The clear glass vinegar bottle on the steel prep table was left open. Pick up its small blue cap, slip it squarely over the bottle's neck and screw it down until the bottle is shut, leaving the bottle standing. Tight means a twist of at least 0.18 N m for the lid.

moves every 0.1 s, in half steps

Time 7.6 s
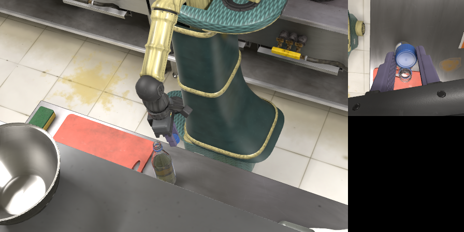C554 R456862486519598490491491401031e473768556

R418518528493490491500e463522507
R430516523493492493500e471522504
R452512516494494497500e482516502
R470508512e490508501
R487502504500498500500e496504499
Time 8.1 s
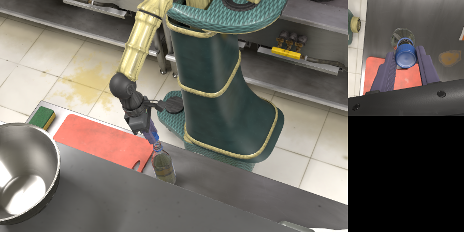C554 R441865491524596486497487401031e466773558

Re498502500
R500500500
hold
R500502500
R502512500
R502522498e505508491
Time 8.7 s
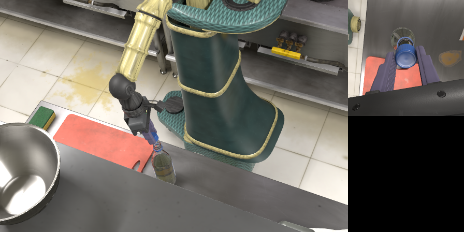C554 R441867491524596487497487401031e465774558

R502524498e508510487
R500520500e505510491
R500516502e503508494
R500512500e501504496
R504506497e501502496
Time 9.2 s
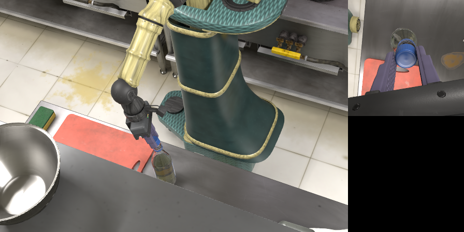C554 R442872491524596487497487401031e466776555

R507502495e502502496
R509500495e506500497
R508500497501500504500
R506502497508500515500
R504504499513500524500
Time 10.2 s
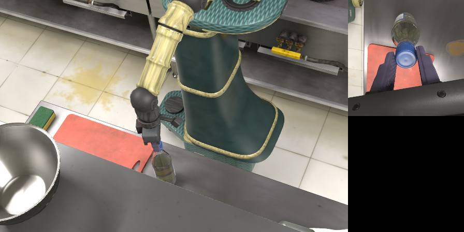C554 R443874490501600499499499400031e479775547

hold
hold
R500500500
R500506500
R500510500500502498500
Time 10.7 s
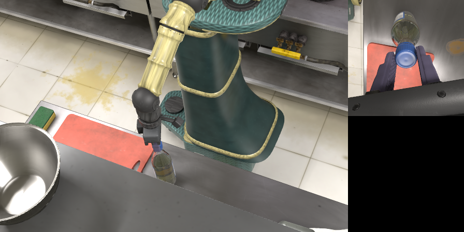C554 R443875490500600499499499400031e480775547

R500514500500516498500
R500516500500532500500
R500522500500552500500
R500528498500566500500
R500532498500574500500
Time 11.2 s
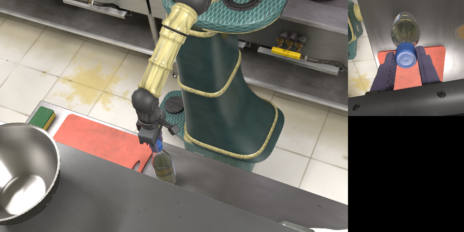C554 R443875490500600499462500407031e482777545

R500536498500574498500
R500536498500574498500
R502538498500576498500
R500538500500576498500
R500538498500574498500
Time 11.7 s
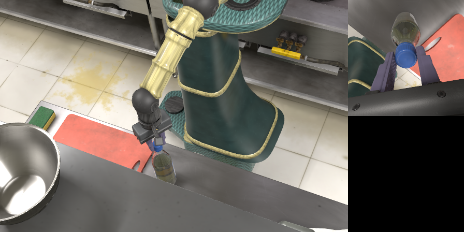C554 R443875490500600499411500454031e486778542

R500538498500574498500
R500538500500574498500
R500538500500576498500
R500538500500576498500
R500538500500574498500
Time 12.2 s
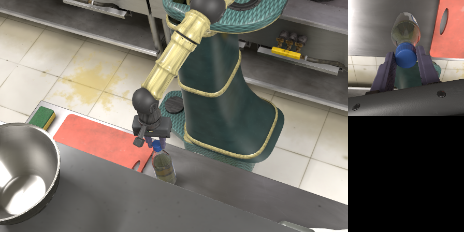C554 R442876490500600499403500523031e491780539

R502538500500574498500
R500538500500574498500
R500538500501574496500
R502538500501574496500
R502538500500574498500
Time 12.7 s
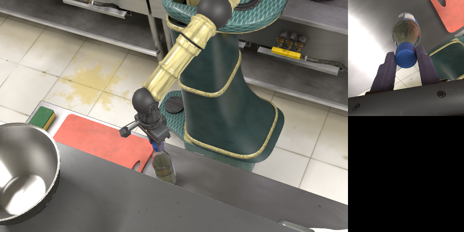C554 R442876490499600500435500576031e495783537

R502538500500576498500
R502540500499576496500
R502538500499574496500
R502538500501574496500
R502538500501576496500
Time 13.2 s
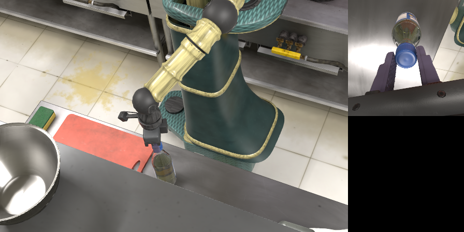C554 R442876490499600500507500600031e499786534

R502538500498576498500
R502538500498576498500
R502540500501576496500
R502538500501574496500
R504538501498574498500
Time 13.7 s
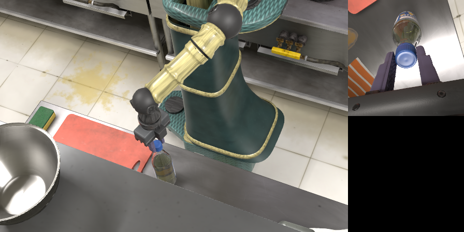C554 R442876490500600500570500571031e502789532

R504538501500568498500
R504538501500560498500
R504538501500552498500
R504538501500546498500
R504540501500540498500
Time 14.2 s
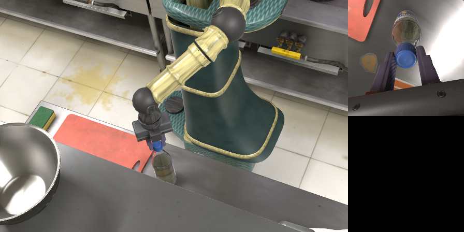C554 R442876490500600499597501525031e504791531

R504538501500536498500
R499502496500500500500
hold
hold
hold
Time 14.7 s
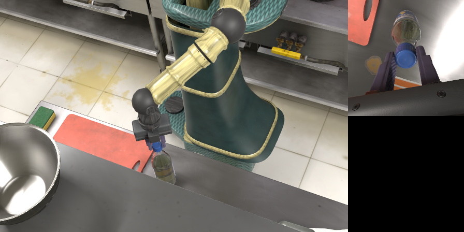C554 R442876490500600499598501518031e504791531

hold
R500502500500500500524
hold
R500498500500500500539
R500484500
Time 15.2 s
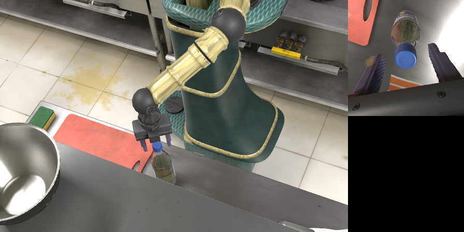C554 R442876490500600499598500518071e504791531

R500468500500500500517
R500446502
R501430504500500500522
R505422511
R508426517
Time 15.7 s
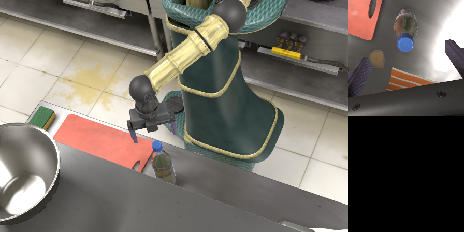C554 R443860490500600499598501518110e506782535

R510442519
R510462515
R507482509
hold
R500500500
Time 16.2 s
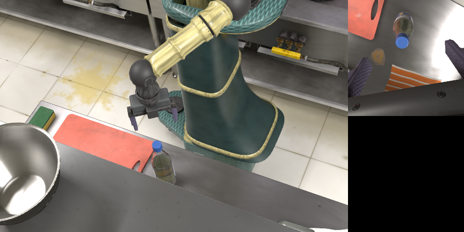C554 R445851494500600499598501518110e508776538

hold
hold
hold
hold
hold
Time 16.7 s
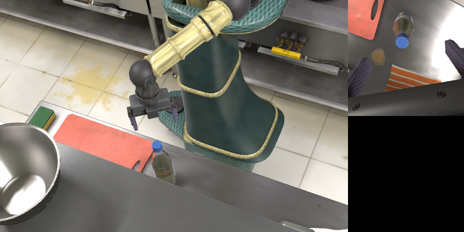C554 R445851494500600499598500518110e508776538

hold
hold
hold
hold
hold
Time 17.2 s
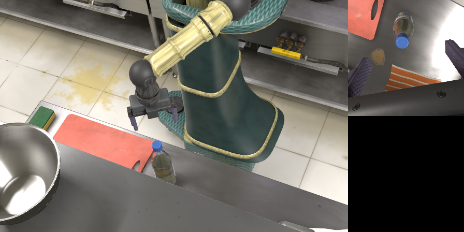C554 R445851494500600499598500518110e508776538

done
